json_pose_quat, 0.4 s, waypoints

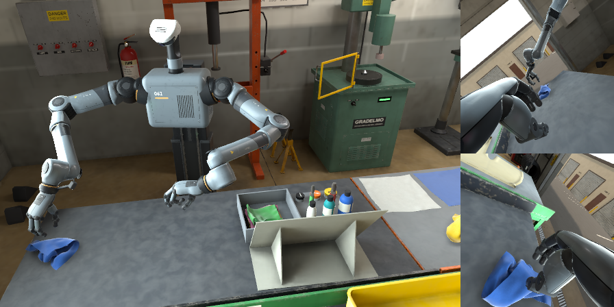R 624 -390 946, 1 0 -100, 93 -37 0, 35, tips 17 21 123, 26 73 124, 6 73 124, -13 40 67. L 540 88 1015, 4 -42 -91, -6 91 -42, 34, tips 17 -22 123, 26 -72 124, 6 -72 124, -13 -40 67. Base. Camera 1477 412 1782, -86 -11 -50, -11 99 -4
{"right": {"position": [0.624, -0.390, 0.946], "rotation": [0.001, 0.829, 0.560, 0.003], "gripper": 0.035, "thumb": [0.017, 0.021, 0.123], "index": [0.026, 0.073, 0.124], "middle": [0.006, 0.073, 0.124], "ring": [-0.013, 0.040, 0.067]}, "left": {"position": [0.540, 0.088, 1.015], "rotation": [0.011, -0.035, 0.976, -0.213], "gripper": 0.034, "thumb": [0.017, -0.022, 0.123], "index": [0.026, -0.072, 0.124], "middle": [0.006, -0.072, 0.124], "ring": [-0.013, -0.040, 0.067]}, "base": [0.000, 0.000, 0.000]}

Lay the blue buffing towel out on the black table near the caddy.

{"right": {"position": [0.664, -0.365, 0.915], "rotation": [0.002, 0.936, 0.352, 0.000], "gripper": 0.036, "thumb": [0.017, 0.021, 0.124]}, "left": {"index": [0.026, -0.071, 0.124]}}
